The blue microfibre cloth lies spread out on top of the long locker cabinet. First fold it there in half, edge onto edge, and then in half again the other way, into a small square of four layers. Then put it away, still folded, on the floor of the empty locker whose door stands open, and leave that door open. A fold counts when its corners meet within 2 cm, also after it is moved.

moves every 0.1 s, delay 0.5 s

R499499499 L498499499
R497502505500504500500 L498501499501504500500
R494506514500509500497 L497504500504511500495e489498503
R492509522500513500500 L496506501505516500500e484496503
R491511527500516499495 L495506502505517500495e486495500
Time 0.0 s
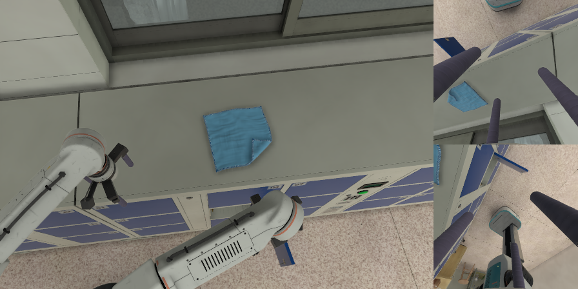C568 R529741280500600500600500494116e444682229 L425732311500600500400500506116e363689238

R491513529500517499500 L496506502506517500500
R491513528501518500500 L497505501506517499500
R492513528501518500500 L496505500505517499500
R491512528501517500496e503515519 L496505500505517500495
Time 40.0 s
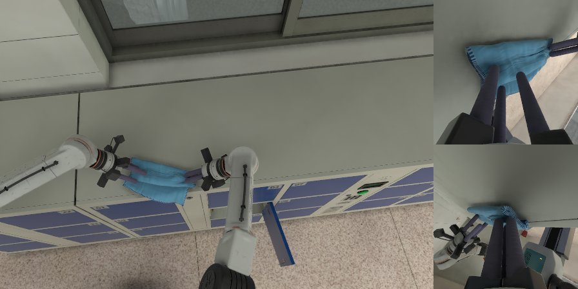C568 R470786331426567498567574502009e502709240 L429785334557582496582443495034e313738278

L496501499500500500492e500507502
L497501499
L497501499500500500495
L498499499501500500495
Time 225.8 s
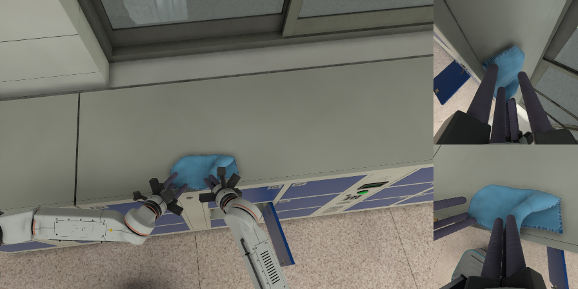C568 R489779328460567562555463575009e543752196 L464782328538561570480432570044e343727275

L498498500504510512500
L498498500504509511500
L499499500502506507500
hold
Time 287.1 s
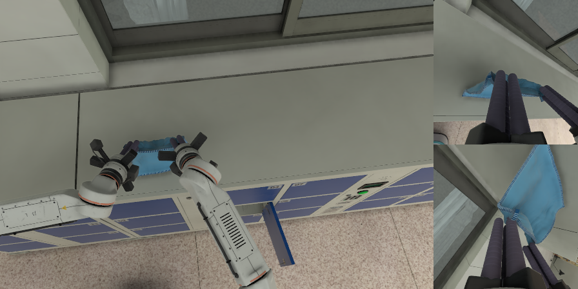C568 R465742350466565568529576442009e527719218 L434741347517556581566433533009e328711268

R496520520 L495520520496493492500e507517508
R496519519 L496520519496492491500e507516508
R497517517 L495518517497493492500e506515507
R497514514 L495515513498495493500
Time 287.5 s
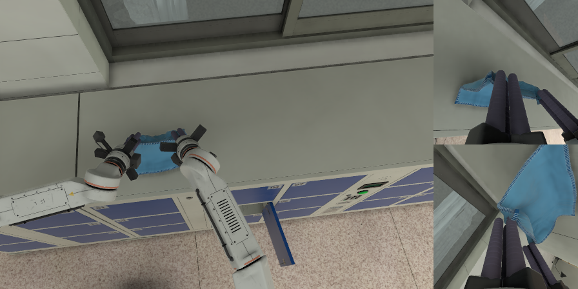C568 R464751360465565568529576442009e523720225 L432750357516559579558429541009e329717271

R498507507 L497508506499497496500
L498501501
hold
L499498498500500500500
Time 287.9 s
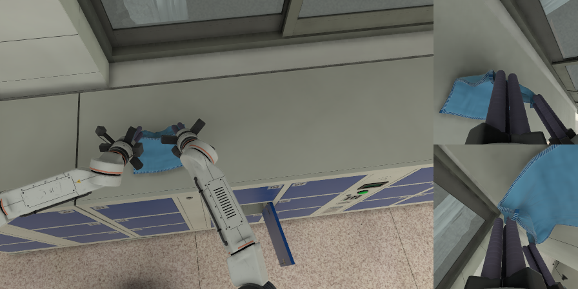C568 R462760370465565568529576442009e520723233 L431759366515562577544426551009e332724275

hold
hold
hold
hold
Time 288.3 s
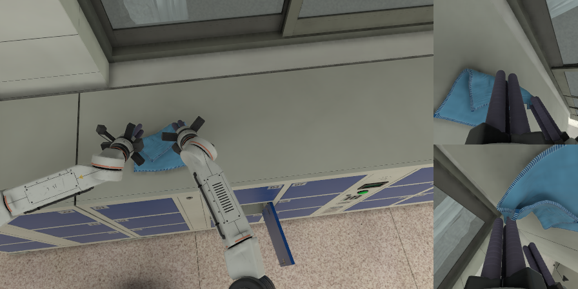C568 R462763373465564568529576443009e518724236 L430763369515563576538425554009e332727276

hold
hold
R499499499
hold
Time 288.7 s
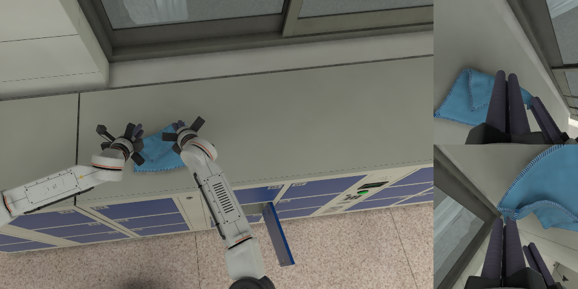C568 R462763373466565568529576442009e518724236 L430763369515563576538425554009e332727276

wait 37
R499503506501500500500 L499503490499498498510
R499507515503500501500 L500508481498496495514
R499512521504500502500 L500512474497495494500e493501500
R499514523504500502500 L500514470496495493526e492502501
R498516522 L500515468496494492500e493499500
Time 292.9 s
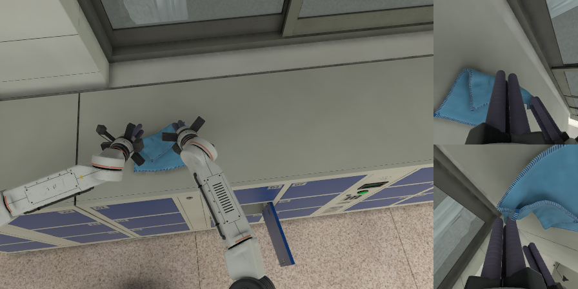C568 R462763373466564568529576442009e518724236 L430763369515563576538425554009e332727276

R498518519502501501500 L500514469496494493509e495498499
R498520516 L500512474497495494500e498499499
R498520514 L500509480497496495500e499500500
R498518512501500500500 L500504489e500502501
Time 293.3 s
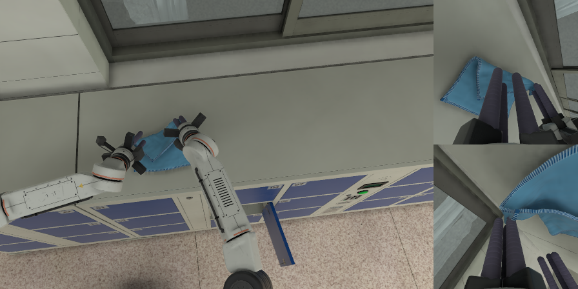C568 R462768380464561570528579445009e516727240 L430767360515564575529424559028e330726275

R497514509501500500511 L499500496
R500506506
R502498504500500500525
R503495503
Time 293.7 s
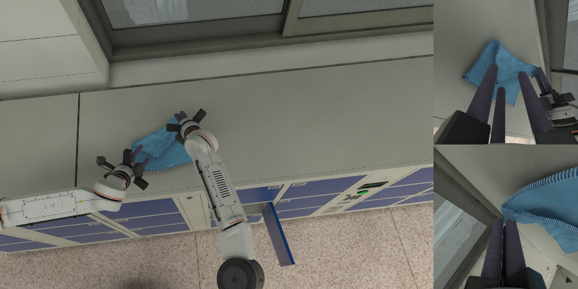C568 R462777389464560572527580447009e512733248 L431773349516566573516425564044e326724275

R503496502500500499510
R503496503
R502494502
R502487500
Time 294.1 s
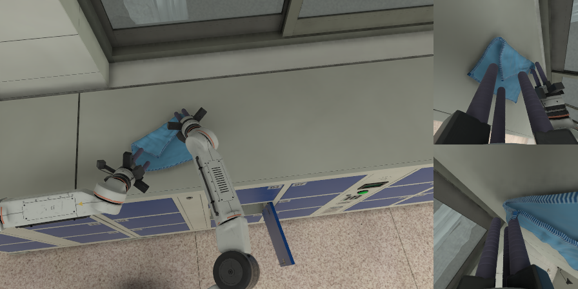C568 R462782394464559572526581447028e510737252 L431774347516567572515426565044e326724275

R500479497e497498502
R499472493499500499500e497493500 L499499498
R500471488497500499500e498489497
R501478476497500499500e508487488
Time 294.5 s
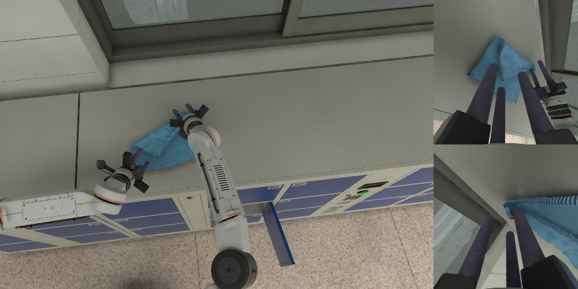C568 R464781395464560572527580447044e508738253 L431774347516567572515426565044e326724275

R503491465498500498500e519490478
R505500459498499498500
R504505457498499499500
R503508457498500499500
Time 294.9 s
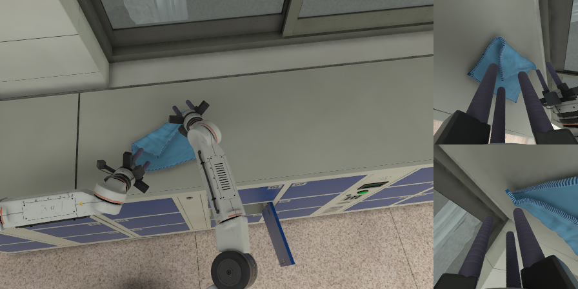C568 R464771394464561571528580446044e508736252 L431774347516567572515426565044e326724275

R503509456497500499500
R503508456497499499500e520504473
R503508459e519508475
R502507466498499499500e514506480
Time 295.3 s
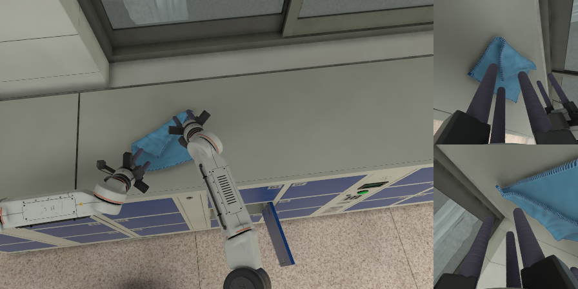C568 R466768379465563569529577444044e516730242 L431774347516567572515426565044e326724275

R501505475
R500503487
R499500496499500500500
hold
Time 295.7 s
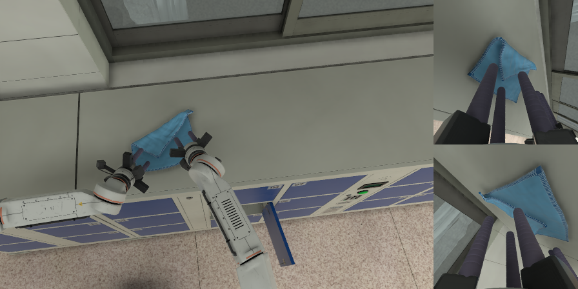C568 R468772360466566567531575442044e526729228 L431774347516567572515426565044e326724275

hold
R500507503500495500500 L500508499500498500500
R500517508500491500503 L502518499500497500500
R501523509500491500500 L503523500500498500500e509511505
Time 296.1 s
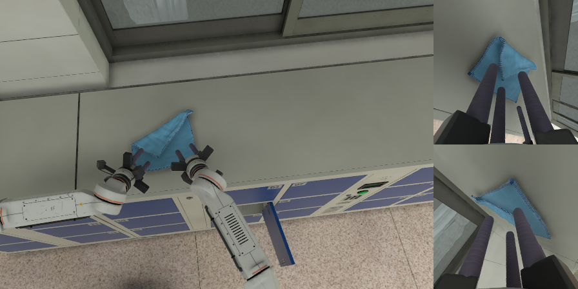C568 R469774352466567566531575441044e531731220 L431774347516567572515426565044e326724275

R500523507500492500500 L502522500500498500500e506512505
R499518503 L499517499e504510504
R498512499500499500489 L499512497500500500492e502508503
R498506497 L499506497
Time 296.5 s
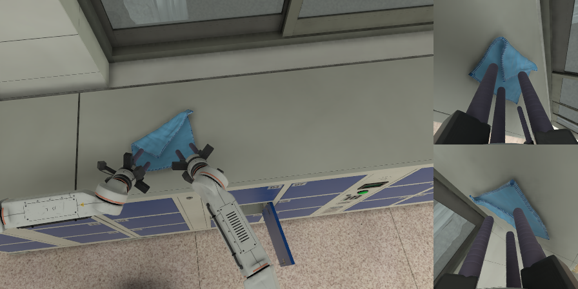C568 R469777353463567564534574442044e531731221 L431777347515567573514426566044e327724275

R498505497500500500480 L501505497500500500482
R498505497 L503506498
R497503496500500499490 L504504497500500500489
R496504494 L504504496
